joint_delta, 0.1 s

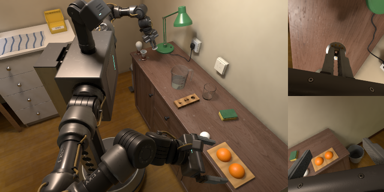R joints -4 100 27 137 -54 -25 -45, 509 -437 423, 91 4 -42, 4 -100 -1, 110. L joints 109 102 -105 117 -76 -8 41, 356 598 172, 35 1 -94, 84 45 32, 9. Torso joints 757. Base. Camera 298 -701 984, -2 69 -72, 100 1 -1

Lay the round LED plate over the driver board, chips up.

R495501504500500500501500 L376491568411473543426498 B500500500
